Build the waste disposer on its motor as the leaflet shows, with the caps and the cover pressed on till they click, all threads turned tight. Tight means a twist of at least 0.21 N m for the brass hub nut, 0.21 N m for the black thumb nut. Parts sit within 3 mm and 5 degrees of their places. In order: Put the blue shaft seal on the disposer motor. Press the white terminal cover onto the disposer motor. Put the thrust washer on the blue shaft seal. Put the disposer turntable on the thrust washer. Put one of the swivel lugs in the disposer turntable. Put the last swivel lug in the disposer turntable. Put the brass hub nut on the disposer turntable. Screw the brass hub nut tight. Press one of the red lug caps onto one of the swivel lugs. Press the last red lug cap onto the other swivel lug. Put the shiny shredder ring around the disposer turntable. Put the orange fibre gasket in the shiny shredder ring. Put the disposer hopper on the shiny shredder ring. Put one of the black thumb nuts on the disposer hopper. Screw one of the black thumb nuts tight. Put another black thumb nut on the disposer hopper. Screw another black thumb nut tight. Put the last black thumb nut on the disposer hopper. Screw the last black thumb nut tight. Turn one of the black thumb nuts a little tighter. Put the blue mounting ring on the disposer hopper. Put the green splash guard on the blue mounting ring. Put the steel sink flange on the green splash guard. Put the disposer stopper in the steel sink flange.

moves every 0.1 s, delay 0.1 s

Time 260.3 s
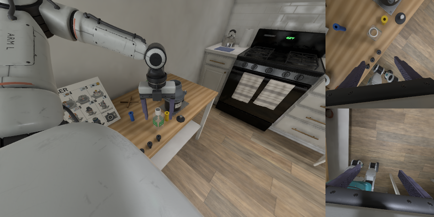C542 R582552237500600500571500429128e609496167 L499589337500600500600500500097e428497330 E545542

L498509499500500500460
L497519498500500500460
L498533499500500500460
L498544499500499500460
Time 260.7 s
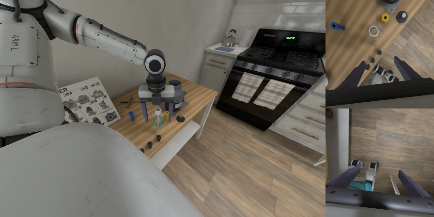C542 R582552237500600500571500429128e609496167 L499595337500600500600500500085e429498331 E545542

L499549499500499500470
L500547500500500500500
L500537500
L500524500
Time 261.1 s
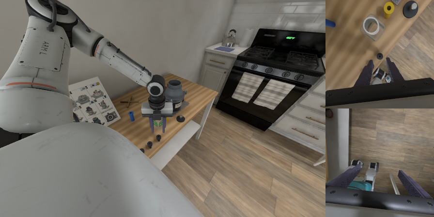C542 R582552237500600500571500429128e609496167 L498616336499600500600501501044e437503337 E545542

L500511500
L500503500
hold
hold
L500503501
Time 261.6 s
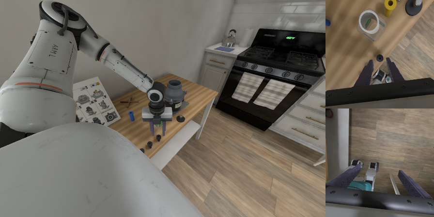C542 R582552237500600500571500429128e609496167 L498621336500600500600500501044e440505338 E545542

L500507501
L500513501
L500517501
L500517501
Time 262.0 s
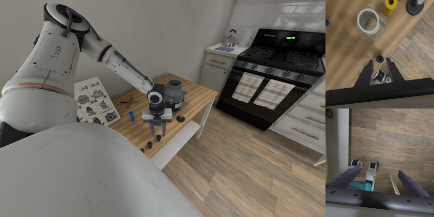C542 R582552237500600500571500429128e609496167 L498623337500600500600500501044e442506339 E545542

L501514500
L501509500
L500504500
hold
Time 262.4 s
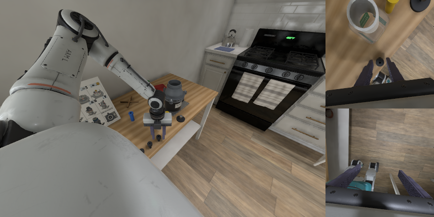C542 R582552237500600500571500429128e609496167 L498630337500600500600500501044e446509341 E545542

hold
L500500500
hold
L500500500500500500460
L500500500500500500460
L500500500500500500460
hold
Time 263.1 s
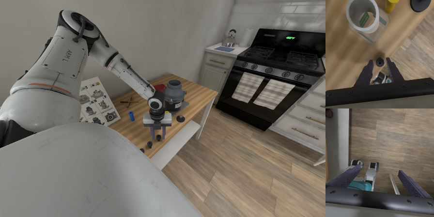C542 R582552237500600500571500429128e609496167 L498630337500600500600500501044e446509341 E545542

L500500500500500500464
hold
hold
L500496500
L500489500
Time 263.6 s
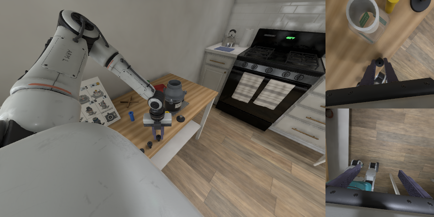C542 R582552237500600500571500429128e609496167 L498630337500600500600500501027e446509341 E545542

L500477500
L500466500
L500457500
L500451500
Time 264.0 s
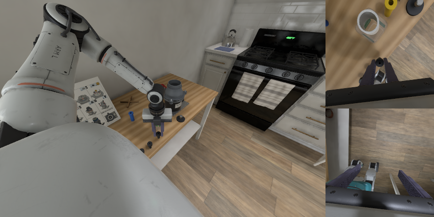C542 R582552237500600500571500429128e609496167 L498623337500600500600500501027e440505338 E545542

L500450500
L501452502500497501500
L503460510500490501500
L506468518500482501500
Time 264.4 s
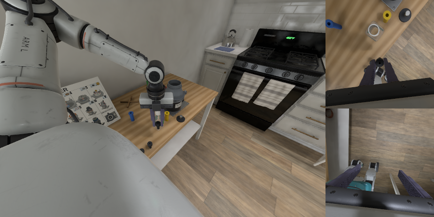C542 R582552237500600500571500429128e609496167 L498599337500600500600500502027e431499332 E545542

L508476527500474500500
L510482532500468500500
L510484533500467500500
L511484533501467500500
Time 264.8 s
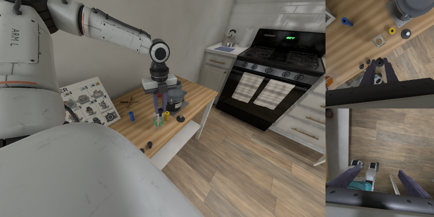C542 R582552237500600500571500429128e609496167 L502587348500600500592500539027e434494330 E545542

L511484533501466500500
L511484533501467499500
L510484533501468499500e516501505
L509485532501469500500e515506507
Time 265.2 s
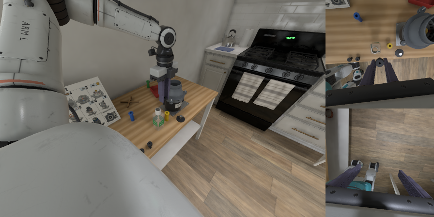C542 R582552237500600500571500429128e609496167 L507580363500600500561500580027e442490331 E545542

L507488524500476500500e512507507
L505492515501484500500e506507506
L503496508501492500500
hold
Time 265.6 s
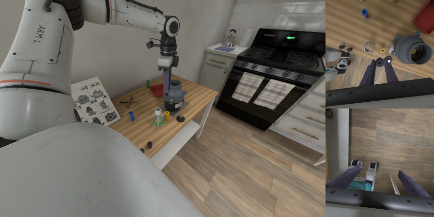C542 R582552237500600500571500429128e608496167 L510575373500600500527500596027e448493334 E545542

hold
hold
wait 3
L499501500
hold
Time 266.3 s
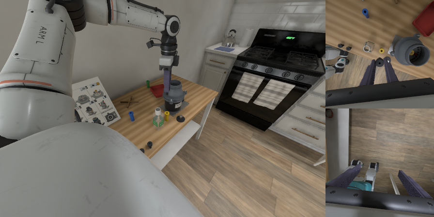C542 R582552237500600500571500429128e609496167 L510574374500600500526500597027e448493334 E545542

hold
hold
L504500507
L509500517
L515502528
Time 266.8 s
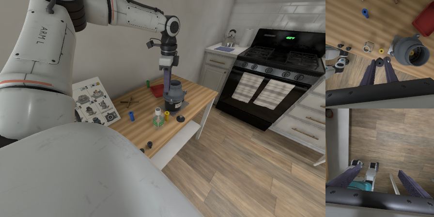C542 R582552237500600500571500429128e609497167 L511575375500600500526500597027e449494334 E545542

L518506534
L515518528501500499500
L509529518501500499500
L504532509
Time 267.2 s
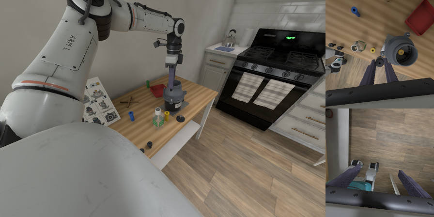C542 R582552237500600500571500429128e608496167 L517578387500600500525500597027e462500338 E545542

L502529503
L500521500
L499512499
L500505500
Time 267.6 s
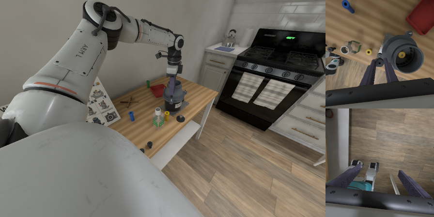C542 R582552237500600500571500429128e609496167 L518591390500600500526500597027e464505340 E545542

L500501500
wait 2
L500500500
L500501500
L500502500
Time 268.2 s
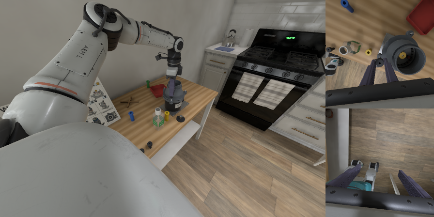C542 R582552237500600500571500429128e609496167 L518592390500600500525500597027e464506341 E545542

L500502500
L500503500
L500505500
L500506500
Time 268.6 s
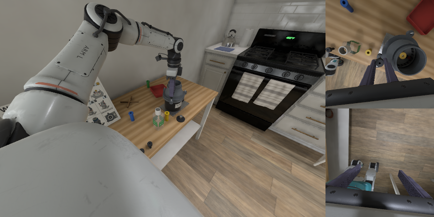C542 R582552237500600500571500429128e609496167 L518593390500600500526500597027e464506341 E545542

L500505500
L500504500
hold
hold
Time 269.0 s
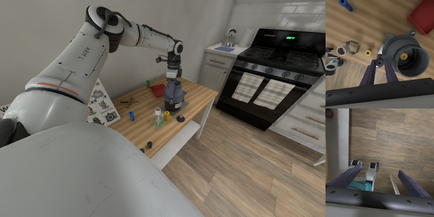C542 R582552237500600500571500429128e609496167 L518595390500600500525500597027e465507341 E545542

L500500500
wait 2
L500502500
L500504500
L500504500
L500503500
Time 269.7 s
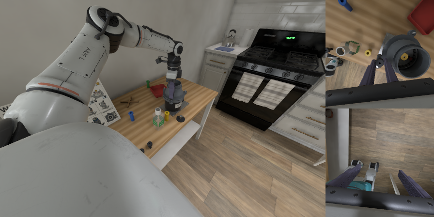C542 R582552237500600500571500429128e609496167 L518596390500600500525500597027e465507341 E545542

L500502499
hold
hold
L500502499500521500500
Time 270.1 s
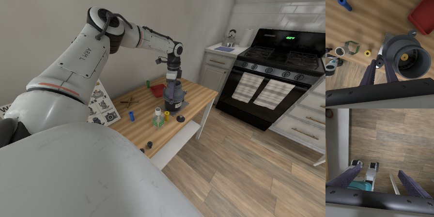C542 R582552237500600500571500429128e609496167 L518597390500600500525500597027e465508341 E545542

L500502499500543500500
L500502499500551500500
L500502499500551500500
L500502500500551500500
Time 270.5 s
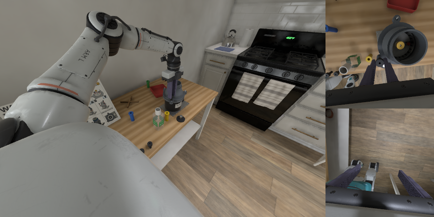C542 R582552237500600500571500429128e609496167 L518597390501600500576500565027e463510342 E545542

L500502500500551500500
L500502500501551500500
L500502500501552500500
L501502500501552500500
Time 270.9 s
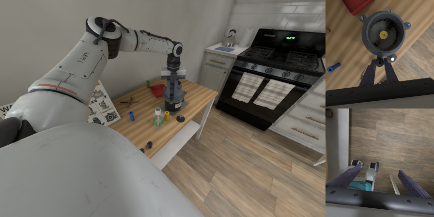C542 R582552237500600500571500429128e609497167 L518597390501600500600499493027e462512343 E545542

L501502500500551500500
L501502500500551500500
L501502500501551500500
L501502500501551500500
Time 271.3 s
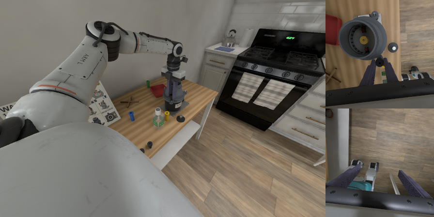C542 R582552237500600500571500429128e609497167 L518597390501600500573500432027e461514344 E545542

L501502500501552500500e500500500
L501502499501552500500
L501502499501551500500e502499501
L501502499501551500500
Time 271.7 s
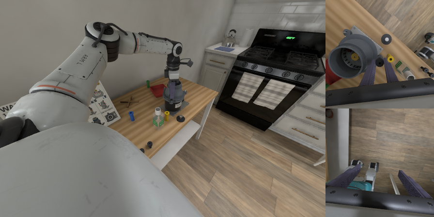C542 R582552237500600500571500429128e609496167 L518597390501600500495500400027e460515344 E545542

L501502499501552500500
L501501499501552501500e501500500
L501501499501551500500
L501501499501551500500e499497499
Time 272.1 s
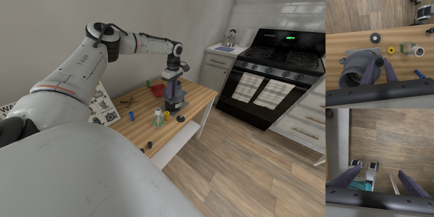C542 R582552237500600500571500429128e609496167 L518597390500600500427500432027e460515344 E545542

L501501499500552500500
L501501499500552500500e501500500
L501501499500551500500
L501501499500551500500e499499499
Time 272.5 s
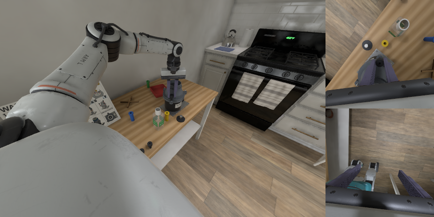C542 R582552237500600500571500429128e609496167 L518597390500600500400500503027e461515344 E545542

L500501499501548500500
L500501499500530500500
L500501499500511500500
hold
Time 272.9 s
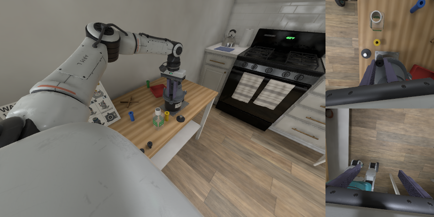C542 R582552237500600500571500429128e609496167 L518597390501600500417500555026e460515344 E545542

hold
L500501499499500500510
L500501499499500500508
hold
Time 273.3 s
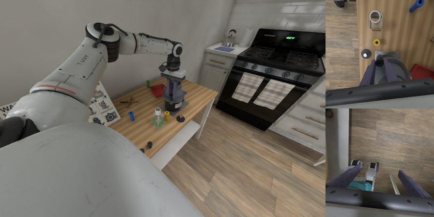C542 R582552237500600500571500429128e609497167 L518597390501600500417500556026e460515344 E545542

hold
L500500500500499500500
hold
L501500500500496500500
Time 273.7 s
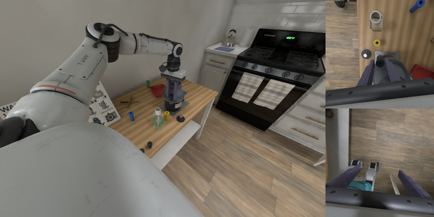C542 R582552237500600500571500429128e609497167 L518597390500600500417500556034e460515344 E545542

L501500500499478500500e505495498
L500500500499458500500
L500499501500449500500
L500500500500448500500
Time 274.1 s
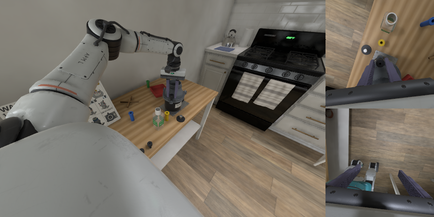C542 R582552237500600500571500429128e608496167 L518597390501600499401501515034e462513343 E545542

L500500500500448500500
L500500500500448501500
L500500500500448500500
L500500500500448500500
